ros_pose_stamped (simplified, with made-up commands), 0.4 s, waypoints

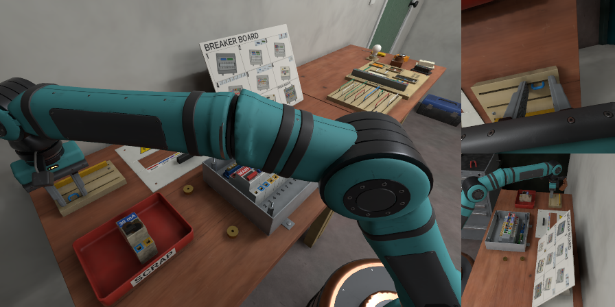R 949 222 30, 0 0 -100, 35 94 0, 34. Base. Camera 488 373 460, 31 -69 -66, -90 -43 3
pose: {position: {x: 0.9493, y: 0.2216, z: 0.0303}, orientation: {x: 0.175, y: 0.985, z: 0.001, w: 0.001}}
gripper: {position: 0.0340}
base: {forward: 0.0000, left: 0.0000, turn_left: 0.000}

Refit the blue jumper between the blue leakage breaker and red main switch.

pose: {position: {x: 0.9493, y: 0.2216, z: 0.0303}, orientation: {x: 0.179, y: 0.984, z: 0.001, w: 0.000}}
gripper: {position: 0.0220}
base: {forward: -0.0002, left: 0.0002, turn_left: 0.000}
